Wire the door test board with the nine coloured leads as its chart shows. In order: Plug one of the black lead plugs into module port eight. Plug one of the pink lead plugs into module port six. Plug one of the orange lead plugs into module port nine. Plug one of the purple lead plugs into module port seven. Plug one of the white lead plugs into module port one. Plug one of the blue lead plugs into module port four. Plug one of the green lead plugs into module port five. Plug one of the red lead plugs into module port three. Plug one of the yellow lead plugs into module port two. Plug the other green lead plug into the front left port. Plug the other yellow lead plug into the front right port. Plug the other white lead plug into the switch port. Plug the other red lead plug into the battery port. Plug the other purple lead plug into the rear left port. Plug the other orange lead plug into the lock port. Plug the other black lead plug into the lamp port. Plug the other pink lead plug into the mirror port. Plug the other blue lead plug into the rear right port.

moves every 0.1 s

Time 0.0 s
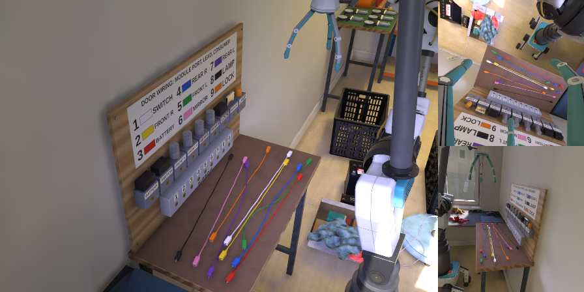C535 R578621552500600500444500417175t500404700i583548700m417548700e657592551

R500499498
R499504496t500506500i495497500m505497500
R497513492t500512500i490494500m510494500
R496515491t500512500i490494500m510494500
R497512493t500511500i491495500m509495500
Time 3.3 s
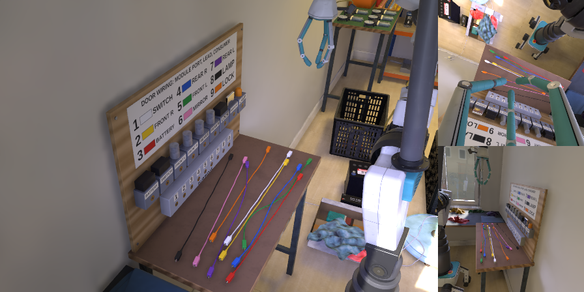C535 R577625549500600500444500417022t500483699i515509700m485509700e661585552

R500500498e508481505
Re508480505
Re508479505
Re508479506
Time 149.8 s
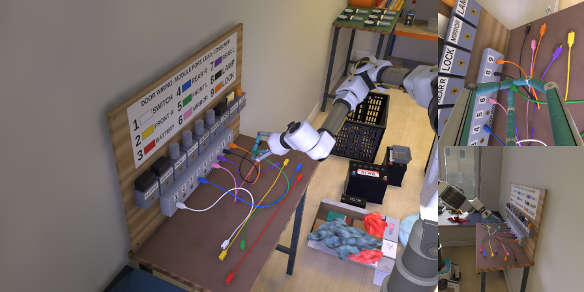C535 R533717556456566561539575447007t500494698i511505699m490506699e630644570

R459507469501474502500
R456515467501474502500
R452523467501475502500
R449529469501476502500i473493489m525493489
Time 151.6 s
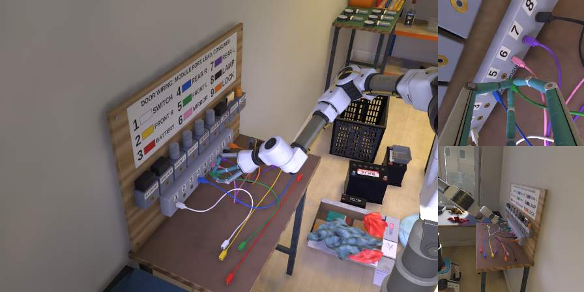C535 R497732543431562537554579471007t500495698i510505699m489506699e615650563

R498499500
R496499501
R493499502
R492498503
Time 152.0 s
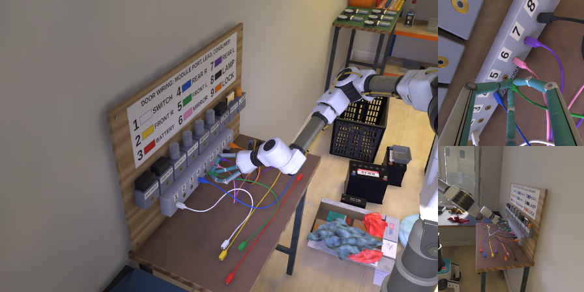C535 R496732543430560538553580471007t500495698i510505699m489506699e614651563

R492498503
R493498503
R494498502
Rt500504499i471492488m527491488
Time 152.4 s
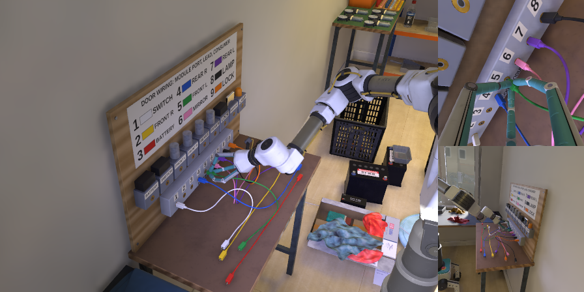C535 R494732544430561538553580471007t500495698i510506699m489507699e613651562

Rt500506498i469492486m530490486
Rt500508498m531490486
Rt500507498m530491487
Rt500506498
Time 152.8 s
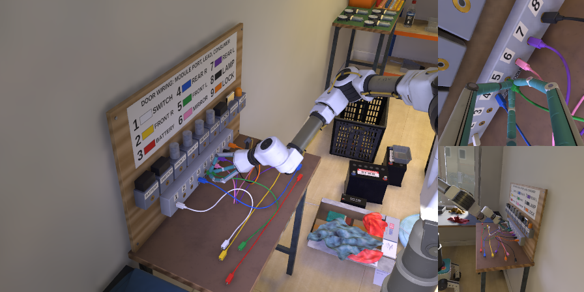C535 R494732544430561538553579471006t500497697i510507699m490508699e613651562

Rt500505498i468491486
R497499501
R496498502
R495497503t500504499
R493497504m530490486
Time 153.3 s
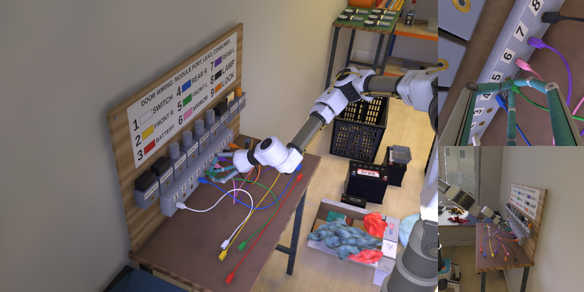C535 R493732544430561538553579471006t500497697i510508699m490508699e613651562

R493497504
R493497504
R493497504t500503499
hold
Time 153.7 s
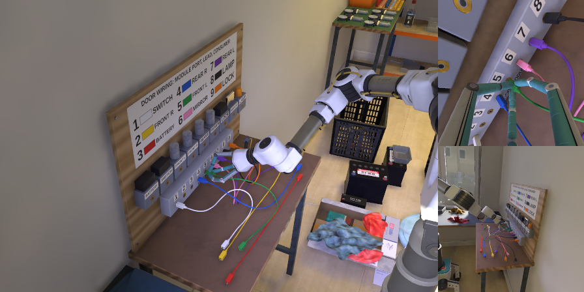C535 R493732545430561538554579471007t500499697i510509699m490510698e613651562

Ri468490485
hold
hold
R498498501t500501500i483494494m516494494
R501497500t500499500i500500501m500500501
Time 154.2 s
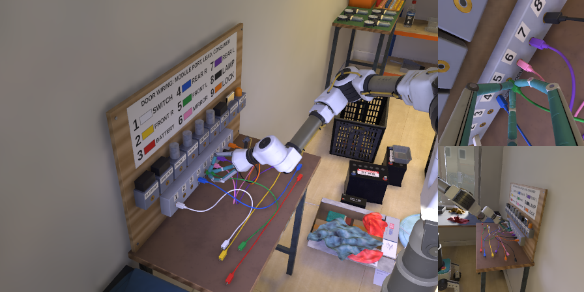C535 R493732545430561538554579471007t500499696i510510699m490510698e612650562

R507492497500500500500i501500500m499500500
R513488493
R519487490499499498500t500499500m500500499
R522489488499498497500t500498500i500501500m500501500
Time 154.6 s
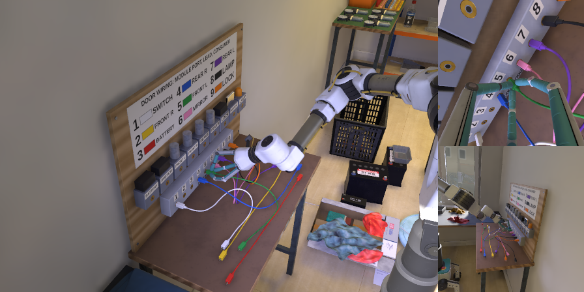C535 R495729544431561538554579471010t500498696i513510699m487511699e615649563

R517493491t500496500i502502500m498502500
Rt500491501i502500500m497500500
Rt500490502i501498500m498498500
Rt500492502m500497500
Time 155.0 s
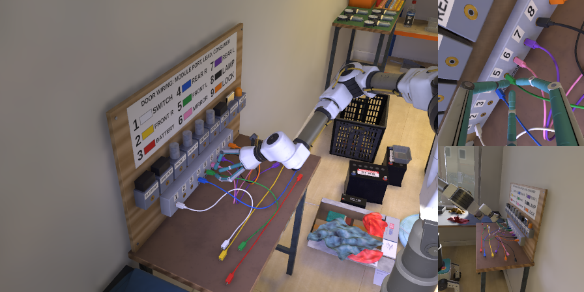C535 R499728542431563536556578471019t500489698i514510699m485511699e617648565

Ri500498500m501497501
Rt500498501
Rt500501501i498498500
R501500499499500499500t500503501i496498500m504497500
R502501500t500504500i496498500m504497500
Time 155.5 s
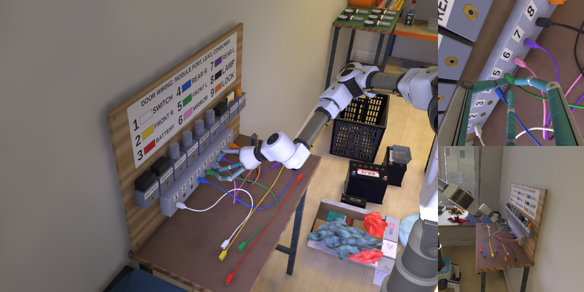C535 R499728542432563536556577471016t500486700i512507699m487508700e617648565

R501503500t500505500i496498500m505497500
R499504501t500505500i496497500m505498500
R498504501t500505500i496497500m505498500
R497504500t500505500i496498500m505497500
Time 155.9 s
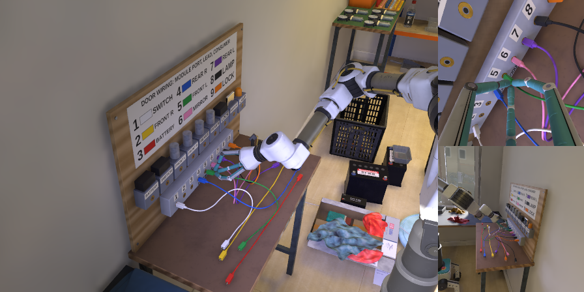C535 R499730542432564535557577470003t500493700i507504699m493504700e617648565

R497504500t500505500i496498500m504497500
R497505500t500501500i499500500m501499500
R497504500t500506498i494496498m507496497
R497502500t500519492i478487489m523486488
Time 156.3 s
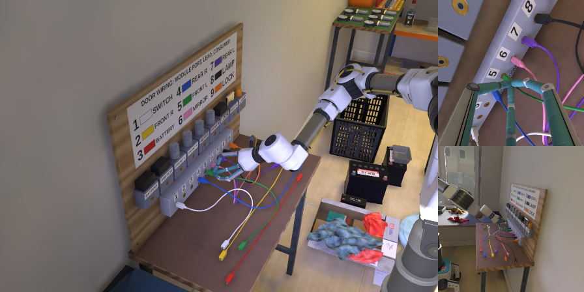C535 R498731543432564536557577470000t500494700i506504700m495504700e616649564

R496500500t500532484i462478477m539477476
R496498501t500540477i453472466m547471465
R495497502
R493496503t500537479m546470466
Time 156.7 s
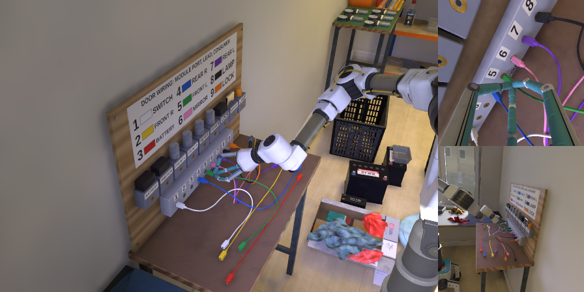C535 R498732543432565535557576470000t500499697i504504699m498505699e615649564

R492495504
R490495505t500535481
R489494505t500534481e496494500
R488494506
